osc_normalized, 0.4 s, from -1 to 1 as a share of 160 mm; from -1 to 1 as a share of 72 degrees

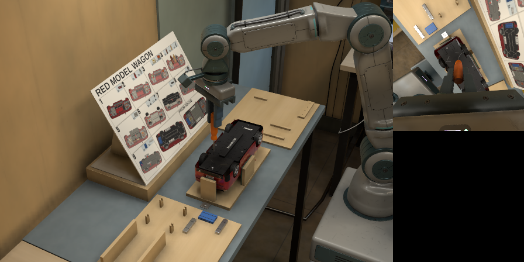R 471 196 228, 1 0 -100, 90 -44 0, 17. Camera -48 1219 983, 40 -72 -57, -88 -48 -2

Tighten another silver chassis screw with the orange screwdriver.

[-0.036, 0.109, 0.001, -0.009, -0.006, 0.665, 1.00]
